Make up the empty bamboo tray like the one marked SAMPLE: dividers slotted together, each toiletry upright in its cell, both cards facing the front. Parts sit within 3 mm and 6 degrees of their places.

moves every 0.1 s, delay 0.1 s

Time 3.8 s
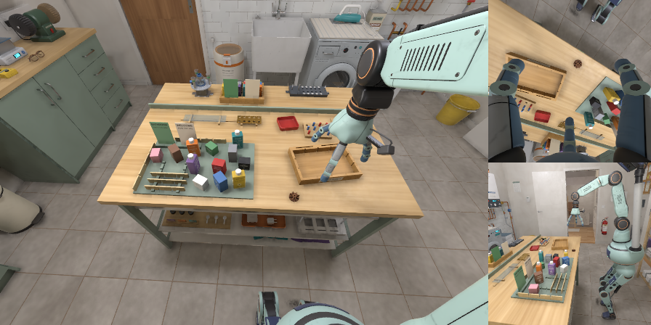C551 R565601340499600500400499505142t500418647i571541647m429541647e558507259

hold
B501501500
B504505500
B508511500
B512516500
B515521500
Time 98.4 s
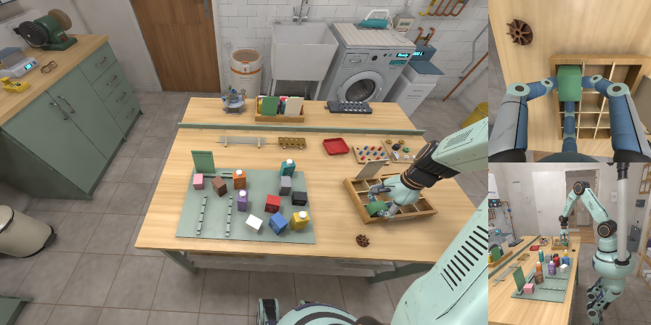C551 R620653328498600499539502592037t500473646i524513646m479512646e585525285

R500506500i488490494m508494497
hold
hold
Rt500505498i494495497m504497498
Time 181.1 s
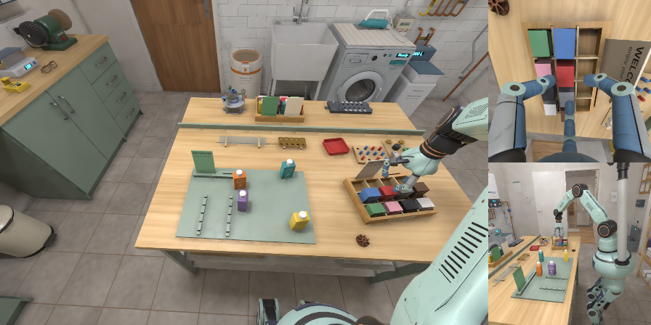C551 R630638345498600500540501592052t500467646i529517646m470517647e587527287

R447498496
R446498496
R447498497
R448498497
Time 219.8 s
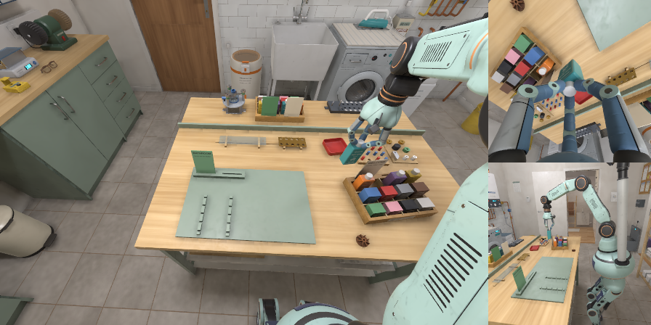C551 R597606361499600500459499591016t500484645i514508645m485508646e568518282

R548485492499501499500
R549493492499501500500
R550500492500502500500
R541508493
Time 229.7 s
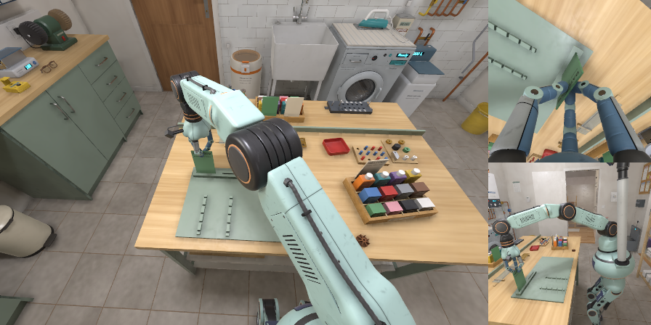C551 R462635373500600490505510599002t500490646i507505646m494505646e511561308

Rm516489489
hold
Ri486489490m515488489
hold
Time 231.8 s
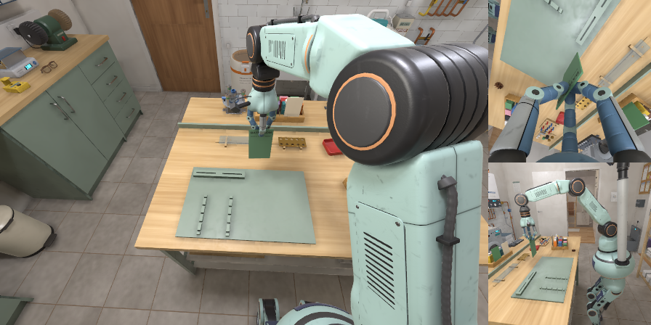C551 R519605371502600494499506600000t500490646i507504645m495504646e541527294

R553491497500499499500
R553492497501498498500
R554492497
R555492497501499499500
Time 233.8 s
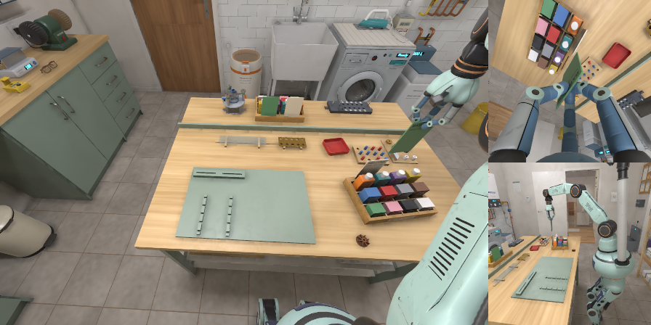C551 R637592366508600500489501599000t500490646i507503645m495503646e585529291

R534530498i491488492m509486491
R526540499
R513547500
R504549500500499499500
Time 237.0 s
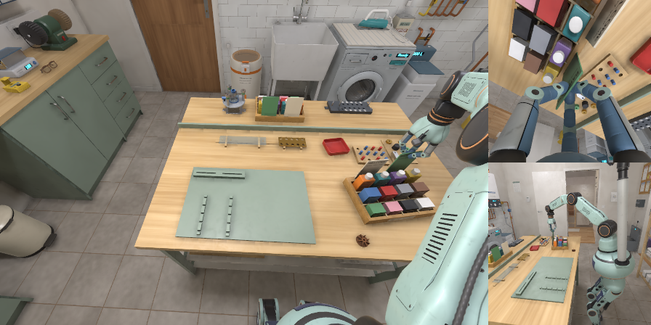C551 R650628368508600499488502599000t500490646i507503645m494503646e596544300

R502501500
hold
hold
R502507501498500501500
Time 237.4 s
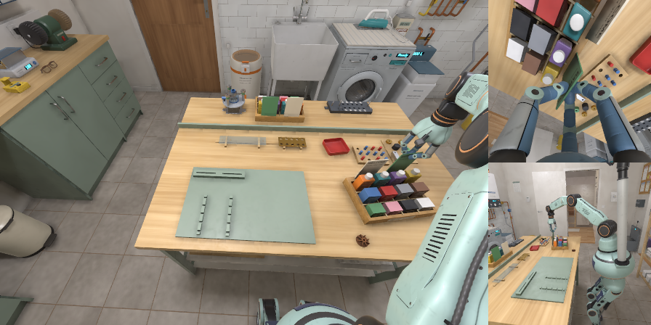C551 R651629368504600499488501599000t500490646i507503645m494503646e598546300

R504512501497500502500
R504513501498500502500
R503509500499500502500
R501505499499500501500
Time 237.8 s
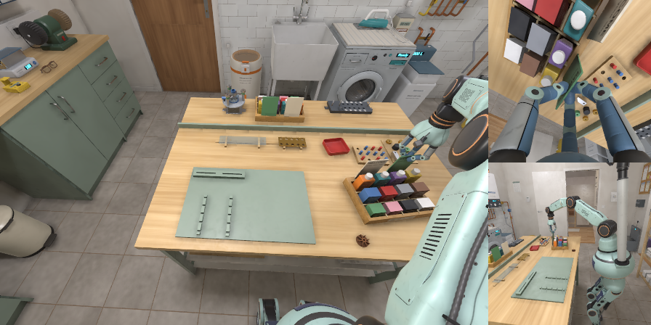C551 R652633368502600496488504599000t500490646i507503645m494503646e600550302

hold
R500500500
hold
Rt500515492i493493495m506490495
Rt500505497i498497498m502496498
Rt500499500i501500500m499500500
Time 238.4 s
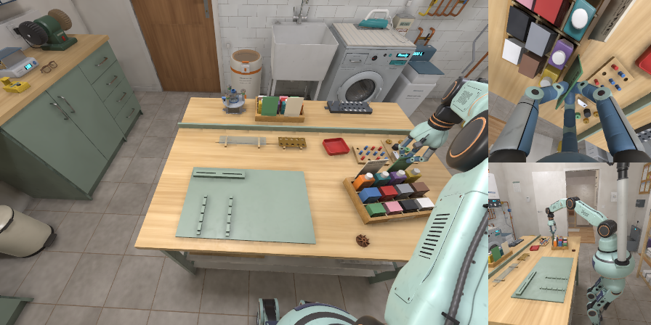C551 R652635368501600496488505599000t500490646i507504646m494504646e601552303

Rt500497500i503501500m497501500
Rt500496500i505502500m496502500
Rt500490499i511506500m488507500
Ri509506501
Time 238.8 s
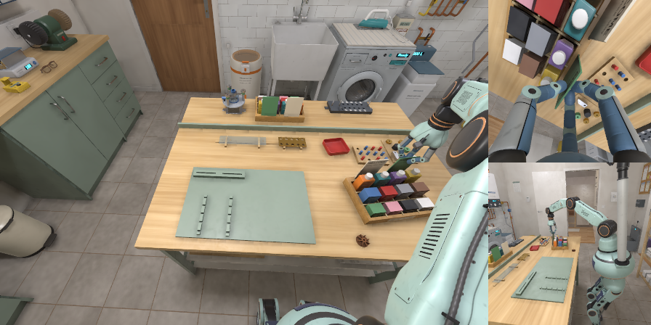C551 R652635368501600495488505599009t500485647i511505646m491505646e601552303

Rt500495500i506504501m492504501
hold
Rm499500500
Rt500501500
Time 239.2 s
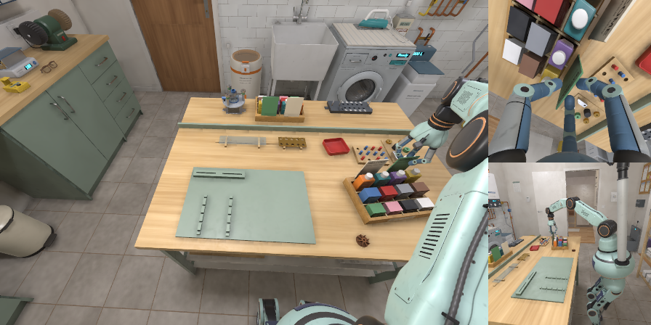C551 R652635368501600495488505599026t500478646i518510646m482510647e601552303

hold
hold
R500493500t500488500i511507500m489506500
R500484500t500482500i516509500m484509500
R500475499
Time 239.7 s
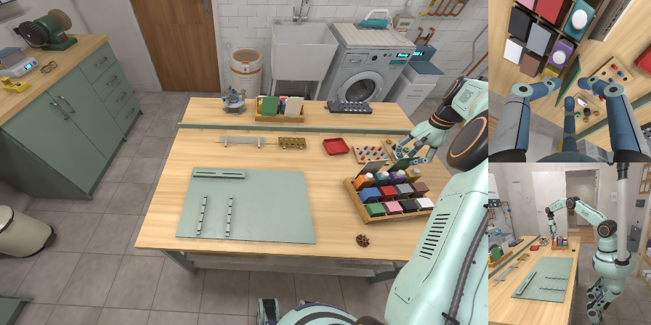C551 R652633368501600496488505599038t500472647i523513647m477513646e601551303

R500471496500499500500
R502477487500494500500i503502500m497502500
R503486476500489500500
R503493467500486501500
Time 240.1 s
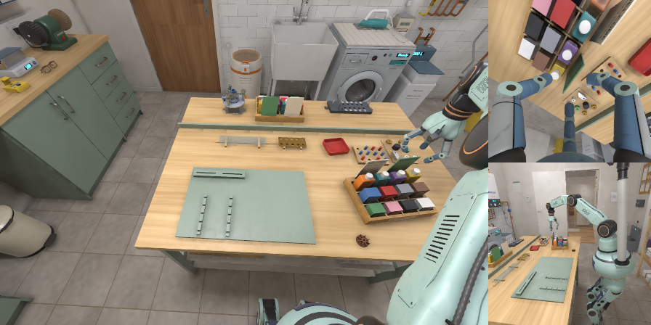C551 R653623364502600496482504598062t500461646i534519646m466519646e600546299

R504495461500484501500
R504496459500482500500
R504496458501482500500
R504496459500483501500
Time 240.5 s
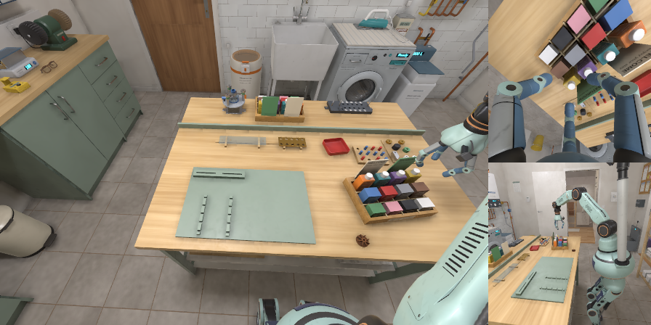C551 R655620347502600498458503591062t500461646i534519646m466519646e597534289

R505496459500482501500
R505497458500482501500
R504496459500483501500
R504496459500482501500
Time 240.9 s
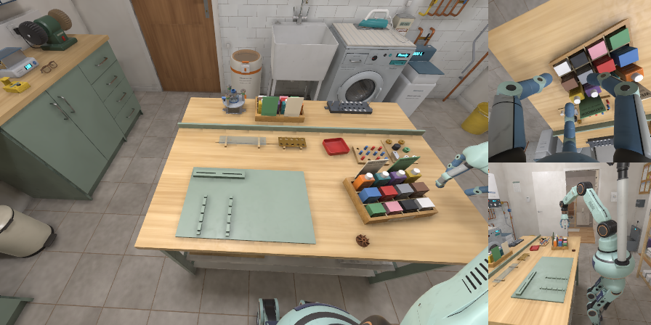C551 R657619329501600499435501576062t500461646i534519646m466519646e594525279

R505496459499482501500
R505497459499482500500
R504497460500483500500
R503497464500485501500
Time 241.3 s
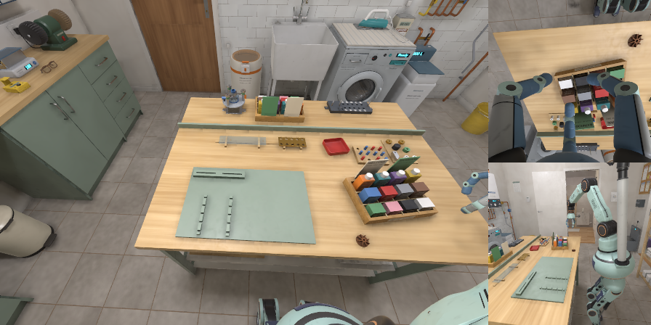C551 R659617311501600500417501556062t500461646i534519646m466519646e592519270

R503497471499488501500
R502498484499493500500
hold
hold
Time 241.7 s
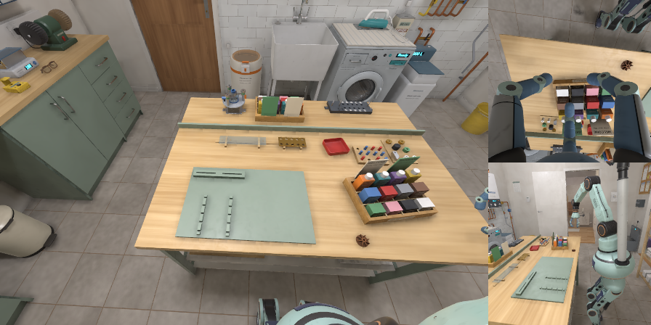C551 R660616301500600500410500543062t500461646i534519646m466519646e590516265

hold
hold
hold
hold
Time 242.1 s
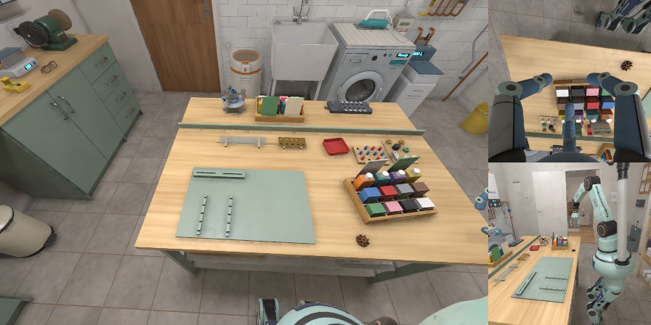C551 R660616301500600500410500544062t500461646i534519646m466519646e590516265

hold
hold
hold
hold
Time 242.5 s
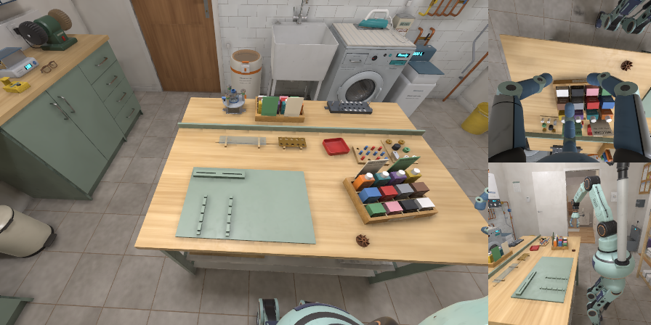C551 R660616301500600500410500544062t500461646i534519646m466519646e590516265

done
